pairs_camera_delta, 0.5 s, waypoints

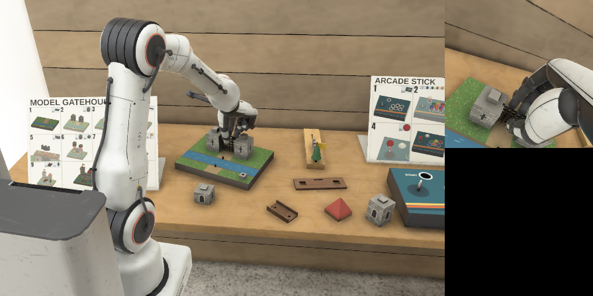R 26 -40 1395, -7 77 64, 47 -54 70, 16, tips 21 48 177, 34 85 178, 9 85 178, -14 58 93, -31 57 82. Base. Camera 794, -1 -85 -53

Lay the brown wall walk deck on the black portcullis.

position x=+2 y=-62 z=-44 grip=-1 thumb thumb_x=+0 thumb_y=+0 thumb_z=+0 index index_x=+0 index_y=+0 index_z=+0 middle middle_x=+0 middle_y=+0 middle_z=+0 ring ring_x=+0 ring_y=-1 ring_z=+1 little little_x=+1 little_y=-1 little_z=+2 | base forward=+0 left=+0 turn_left=+0.0
